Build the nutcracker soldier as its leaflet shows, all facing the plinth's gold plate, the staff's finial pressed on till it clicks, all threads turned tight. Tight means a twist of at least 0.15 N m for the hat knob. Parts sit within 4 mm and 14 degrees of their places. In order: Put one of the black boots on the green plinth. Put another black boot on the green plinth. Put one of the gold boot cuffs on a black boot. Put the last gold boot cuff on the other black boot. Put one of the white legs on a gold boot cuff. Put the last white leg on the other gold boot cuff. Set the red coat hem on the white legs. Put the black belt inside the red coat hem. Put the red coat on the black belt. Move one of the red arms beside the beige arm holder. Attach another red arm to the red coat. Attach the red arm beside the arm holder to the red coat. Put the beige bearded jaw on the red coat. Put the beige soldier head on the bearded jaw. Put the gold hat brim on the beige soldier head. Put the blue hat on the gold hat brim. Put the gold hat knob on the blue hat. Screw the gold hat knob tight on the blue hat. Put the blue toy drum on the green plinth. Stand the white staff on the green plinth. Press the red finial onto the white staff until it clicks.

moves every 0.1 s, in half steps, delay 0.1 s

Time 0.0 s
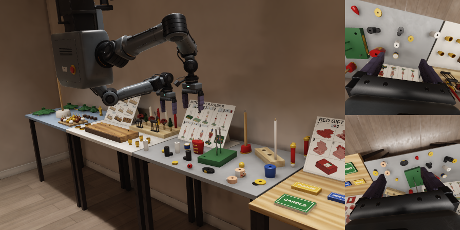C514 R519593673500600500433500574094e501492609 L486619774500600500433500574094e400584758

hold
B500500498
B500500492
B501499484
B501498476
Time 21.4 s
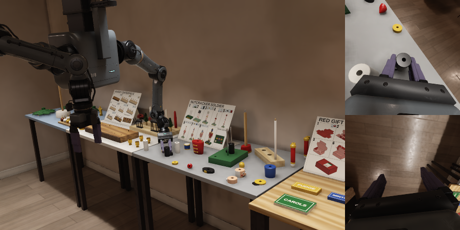C514 R415593548500600500551500586094e348493545 L478677757508564424400500490036e472557794

L500500500500500500490
L500500500500500500490
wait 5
L500482500
L500462500500498500500
L503438497500490500500
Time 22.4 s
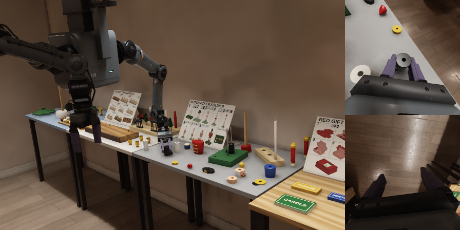C514 R415593548500600500551500586094e348493545 L478674757508564424401500490035e472555794

L505418489498480499500
L513410482496472500500
L521410477496466500500
L531412475495464498500
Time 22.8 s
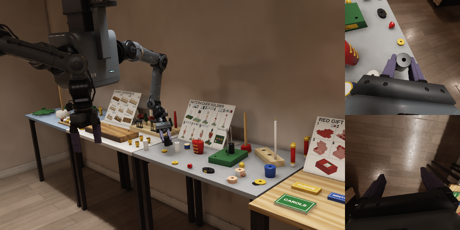C514 R415593548500600500551500586094e348493545 L479659755518564425403500476035e474539800

L542416475495464498500
L553422475495464498500
L561426477495464498500
L566432479495464498500
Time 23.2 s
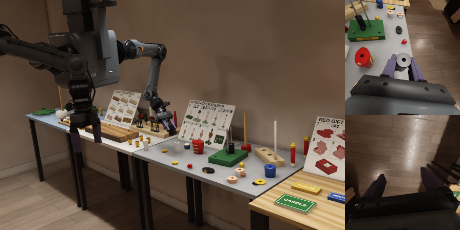C514 R415593548500600500551500586094e348493545 L490638749542561432415500447035e474525804

L575436479495464496500
L581442480495464496500
L585446481497464497500
L590452481497464497500
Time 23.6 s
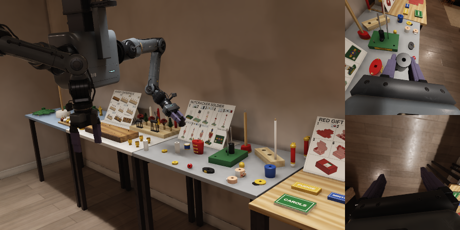C514 R415593548500600500551500586094e348493545 L507625745561557445433500426034e474515804

L591458482497462497500
L591464482497462497500
L593470483499464497500
L593474483501464498500
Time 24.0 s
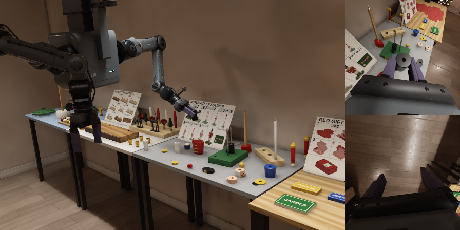C514 R415593548500600500551500586094e348492545 L528616741575555463456499410034e474513804

L591478484501464498500
L587486482500464500500
L586492484500462500500
L582496484500462500500
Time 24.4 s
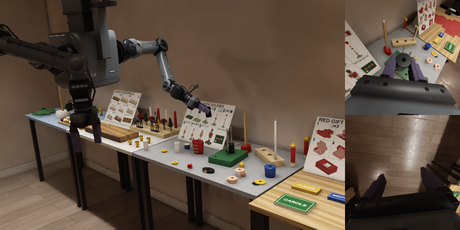C514 R415593548500600500551500586094e348492545 L545612738582554482479500402034e477518803

L575502483501464503500
L569508483500464504500e541546462
L562510484500462504500e545548454
L555514481500464504500
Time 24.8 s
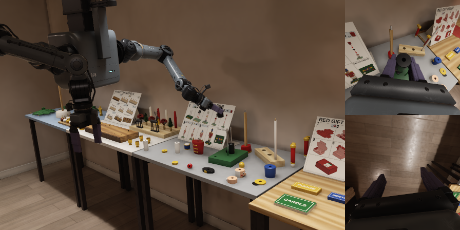C514 R415593548500600500551500586094e348492545 L564613734583556509511499401034e484529796

L545522483499464506500
L536526483499464508500
L530530483498464510500
L518534484496466509500
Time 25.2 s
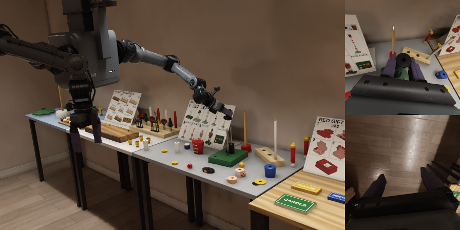C514 R415593548500600500551500586094e348492545 L575617730575559530538500407034e493543783

L508534486497470507500
L502526490498480505500
L499516493498488505500
L499508497
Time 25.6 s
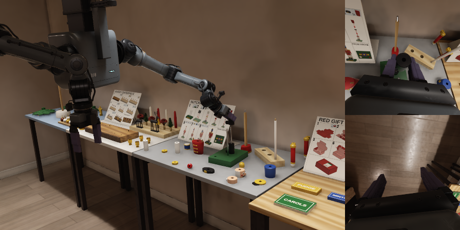C514 R415593548500600500551500586094e348492545 L577623727565563541554499416034e495558770

L500504500500498500500
hold
hold
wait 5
L488502492
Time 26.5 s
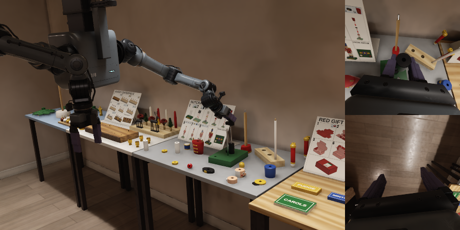C514 R415593548500600500551500586094e348492545 L577624727563564543556500417034e495560768

L478502486502498501500
L470506480502496501500
L468506479500496500500
L476510485
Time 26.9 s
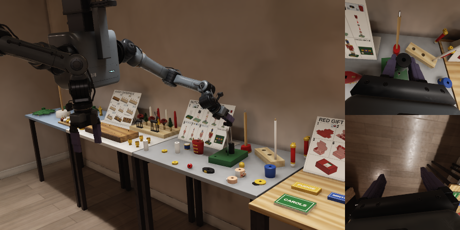C514 R415593548500600500551500586094e348492545 L572625724563564544557500418034e493564766

L489516495
L499516497
L500512500
L500510500
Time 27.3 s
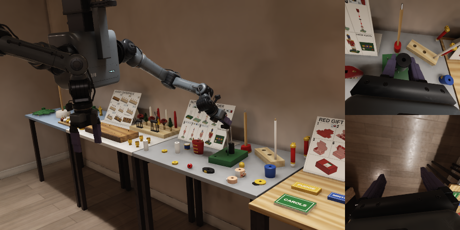C514 R415593548500600500551500586094e348492545 L569628722562564545558500419034e492566765

L500508500
L500504500
hold
hold
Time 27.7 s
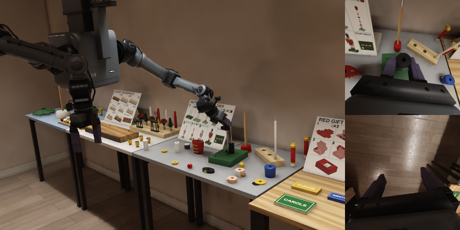C514 R415593548500600500551500586094e348492545 L569629722562564545558500419034e493566765

L500516500
L500532500
L500548500
L500562500
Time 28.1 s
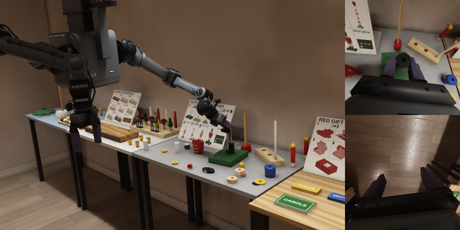C514 R415593548500600500551500586094e348492545 L569633722562564545558500419034e494565764

L500568500500500500500
L498568499
L499566497
L500566500
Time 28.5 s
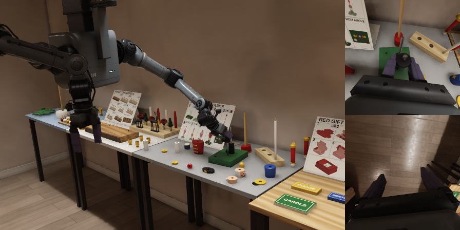C514 R415593548500600500551500586094e348492545 L569649722562564545559500419034e496564760

L500566500
L498562499
L498550499
L498536499
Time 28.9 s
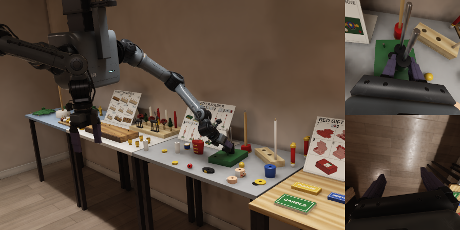C514 R415593548500600500551500586094e348492545 L569663722562564545558500419034e497567752

L500522500
L500514500
hold
L498502499
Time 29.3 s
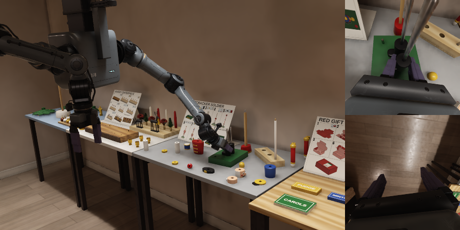C514 R415593548500600500551500586094e348492545 L569668722562564545558500419034e496570748

hold
hold
L500500500500500500513
hold
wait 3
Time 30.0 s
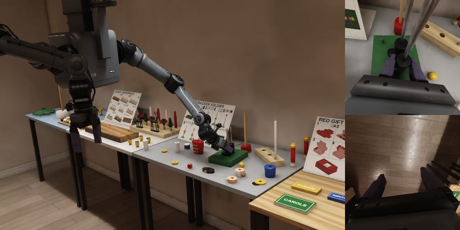C514 R415593548500600500551500586094e348492545 L569668722562564545558500419046e496570748

hold
L498498499
L488488492
L477476483
L459462473
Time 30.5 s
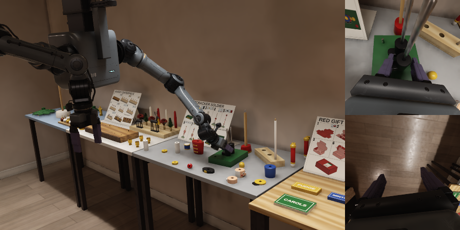C514 R415593548500600500551500586094e348492545 L568667722562564545558500419047e496569749

L447448467498502504500
L436442476494512508500
L434438490490522513500
L437442504490528513500
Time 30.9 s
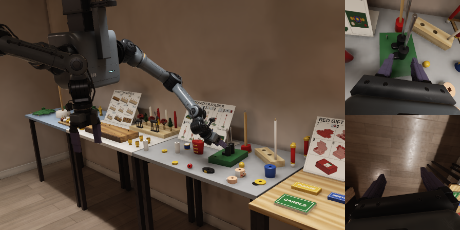C514 R415593548500600500551500586094e348493545 L557656715562567540555500416047e494568759

L441448513491534511507
L444458517491536509500
L444466521495536506514
L446474524498538505500
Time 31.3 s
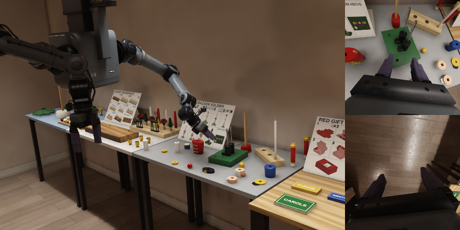C514 R415593548500600500551500586094e348493545 L543645717564575520533497406047e491555778

L447478526496538505500
L448484527497538503500
L449488525497538501500
L449494521496538498500
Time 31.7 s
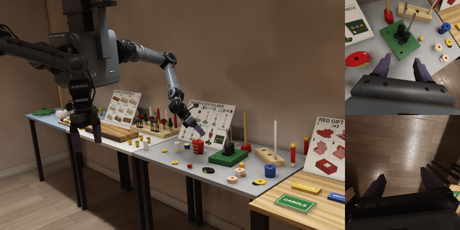C514 R415593548500600500551500586094e348493545 L531640722564577500505496400061e488538791

L449502521497538497500
L450510519497538497500
L449516516498538495500
L448524514499538493500
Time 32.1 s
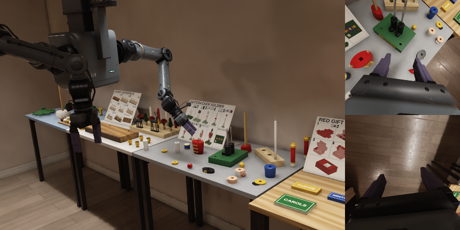C514 R415593548500600500551500586094e348493545 L521639726562576482480494402061e482532798

L444534512499538493500
L440548506497536492500
L439560499497536492500
L438572492498534490500
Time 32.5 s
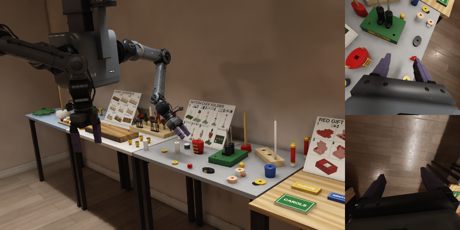C514 R415593548500600500551500586094e348492545 L507647729558572462449495414061e480536798

L440580486497530488500
L445580482496524489500
L454572481497518492500e492578459
L472552485499512493500
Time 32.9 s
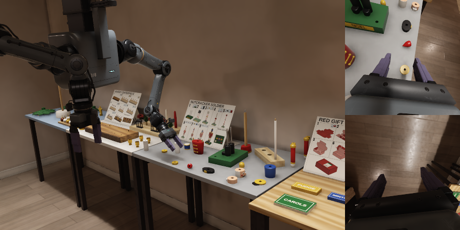C514 R415593548500600500551500586094e348492545 L496662727553567449432498427061e479552792

L485532489500508496500
L492516499
hold
L500500500
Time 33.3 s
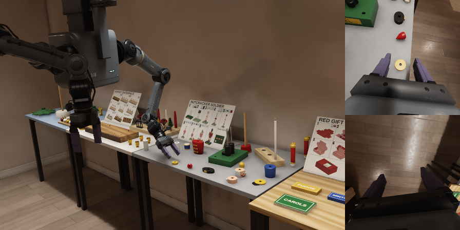C514 R415593548500600500551500586094e348492545 L490672724551564443426500433061e477561787

hold
hold
hold
L503510499
L503522497
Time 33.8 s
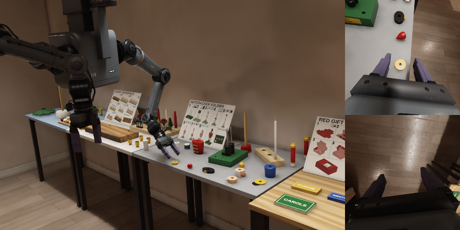C514 R415593548500600500551500586094e348492545 L490672724551565443426500433061e477561787

L503534493
L506540492
L505534494
L503520497
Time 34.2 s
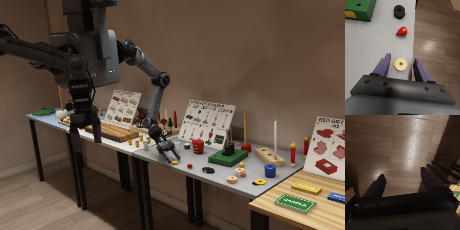C514 R415593548500600500551500586094e348492545 L491680722551564443426500433061e476566783

L502510501
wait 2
L498500499500500500460
L498500499500500500460
L500500500500500500460
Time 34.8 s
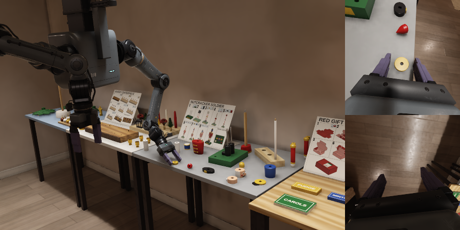C514 R415593548500600500551500586094e348492545 L491682722551564443426500433061e475569782

hold
hold
L500500500500500500460
L500500500500500500463
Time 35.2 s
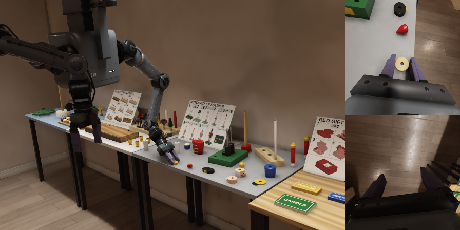C514 R415593548500600500551500586094e348492545 L491682722551564443426500433037e475569782

hold
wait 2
L500480500
L502460501
L515440505
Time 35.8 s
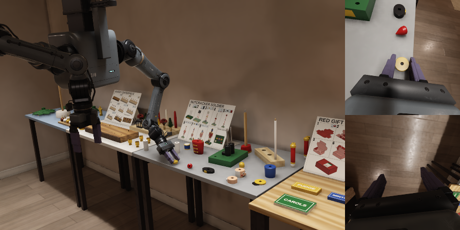C514 R415593548500600500551500586094e348492545 L491679722551565444426500433036e476567783

L530426507496498498500
L553422515
L572426521496500498500
L583432526
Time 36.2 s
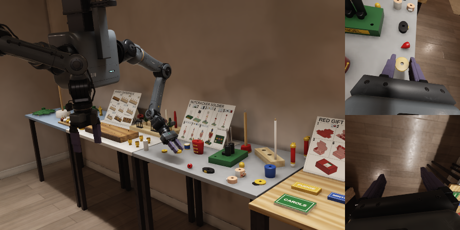C514 R415593548500600500551500586094e348492545 L500663725553563443427500432036e479554790

L585438530496500498500
L585442530496502498500
L590444529
L592444530498502499500
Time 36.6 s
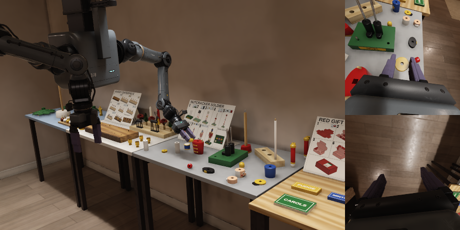C514 R415593548500600500551500586094e348492545 L519649731553561441426499432036e481538797

L592446530498504499500
L593450528500504500500
L593452527500504500500
L595456523502506501500
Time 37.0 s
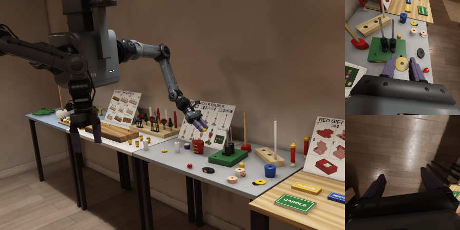C514 R415593548500600500551500586094e348492545 L539638738551561440425499434036e479527800

L596460521503508499500
L592466510504510500500
L582476502505510502500
L560490494504510502500
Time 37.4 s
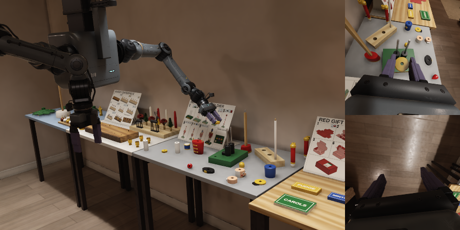C514 R415593548500600500551500586094e348492545 L560630742547562438420500440036e481525799

L535498491504508502500
L514502493
hold
L500500500
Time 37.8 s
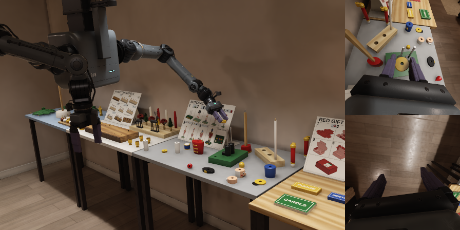C514 R415593548500600500551500586094e348492545 L566629741543564437418500443036e484528797

hold
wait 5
L508502488
L515502476
L524502460
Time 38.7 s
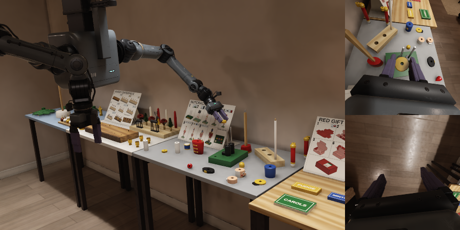C514 R415593548500600500551500586094e348492545 L567629740543564437418500443036e484529796

L529504454e524516476
L529504454e525514474
L527504459
L517510477
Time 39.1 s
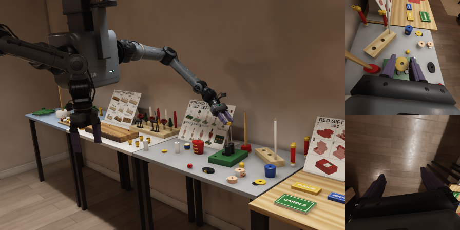C514 R415593548500600500551500586094e348492545 L573630730543564437418500443036e489532791

L507514490
L502516496
L500514500
L500510500
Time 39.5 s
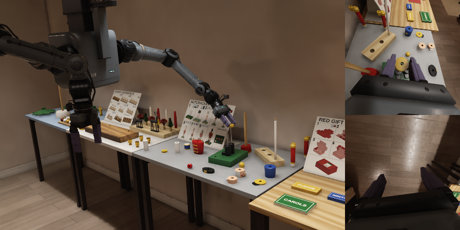C514 R415593548500600500551500586094e348492545 L576633727543564437418500443036e491535788

L500508500
L500506500
hold
hold
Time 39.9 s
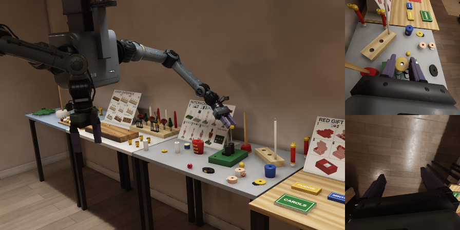C514 R415593548500600500551500586094e348492545 L576634727543564437418500443036e492536788

hold
L500514500
L500532500
L498550499
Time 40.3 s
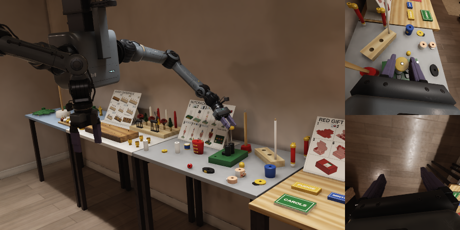C514 R415593548500600500551500586094e348492545 L576637727543564437418500443036e492537787

L498562499
L501566498
L500564500
L500552500
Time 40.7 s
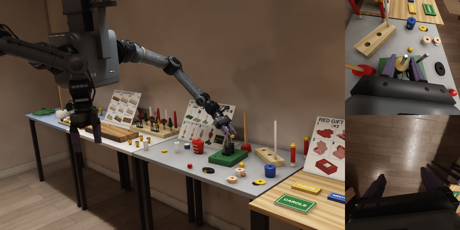C514 R415593548500600500551500586094e348492545 L576650727543564437417500444036e494546781

L500538500
L500524500
L500514500
hold
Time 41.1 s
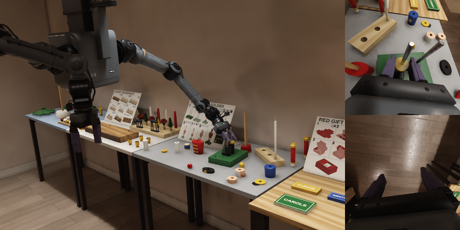C514 R415593548500600500551500586094e348492545 L576658727543564437418500443036e494554775

hold
hold
L500500500500502500510
L500500500500502500509
hold
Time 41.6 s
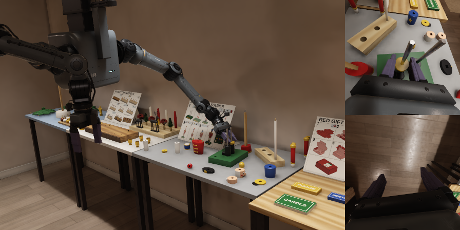C514 R415593548500600500551500586094e348492545 L575658727543564437417500444036e494554774

hold
L497494507
L490484517
L478470534502498501500
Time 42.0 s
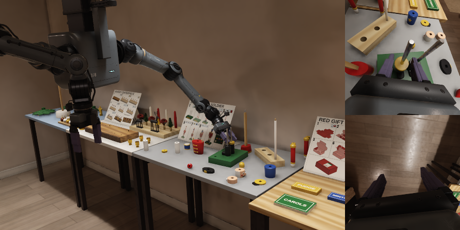C514 R415593548500600500551500586094e348492545 L575658727543564436417500444045e494554775

L468456547502496501500
L455454561503490503500
L443462569506482507500
L435472572508474510500
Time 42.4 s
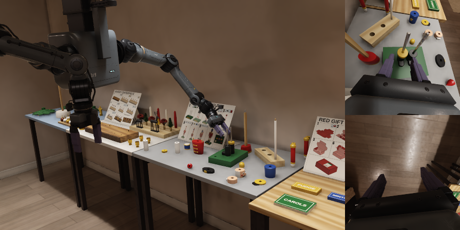C514 R415593548500600500551500586094e348493545 L566648739546567441421500439045e490542787

L433478571510468511500
L430480567510468511500
L427482564510468513500
L427484559508466512500
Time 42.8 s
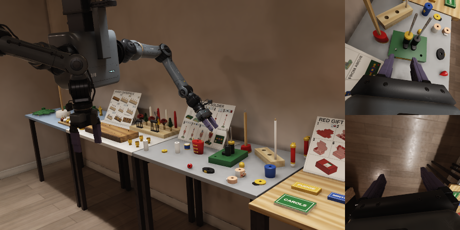C514 R415593548500600500551500586094e348493545 L551643755552575458438499422045e481527799

L426486557506466511500
L425488554506466511503
L425490550505466513500
L423494544503466512512e475466513
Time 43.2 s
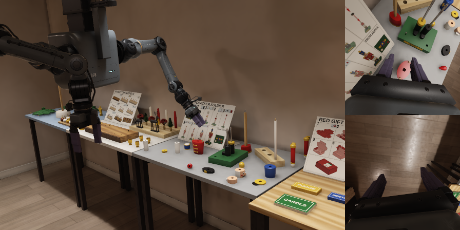C514 R415593548500600500551500586094e348492545 L536640766554580474458499409045e474516804

L422496542504464511500e475472511
L423500535502464510516e478478510
L420504532500464509500e487484505
L422506528501464507500
